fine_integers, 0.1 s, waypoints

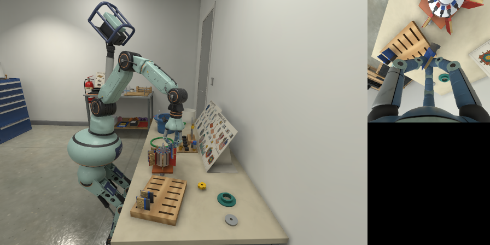R 420 -328 207, -5 -6 -100, 98 18 -6, 2, tips 0 -13 145, 4 5 144, -7 5 143. Base. Camera 407 -1137 612, 7 94 -33, 100 -6 5
41970,-32773,20750,-20056,-24110,1249,231,0,-1265,14542,445,495,14386,-653,489,14323,0,0,0

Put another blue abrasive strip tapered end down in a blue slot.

42252,-26662,22970,-10566,-28152,1582,32,0,237,13738,-1054,-609,13184,754,-416,13317,34,43,-1
